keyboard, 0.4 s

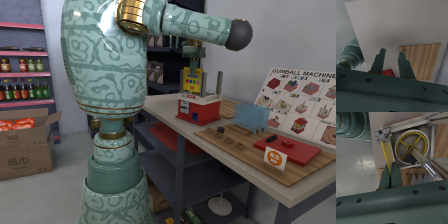R 119 90 912, 0 100 0, 73 0 68, 2. L 37 -44 1394, 0 100 0, 98 0 18, 30. Base. Camera 1143, 1 29 96, 100 -3 0

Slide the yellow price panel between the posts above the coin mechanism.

R> d1 f15 x2
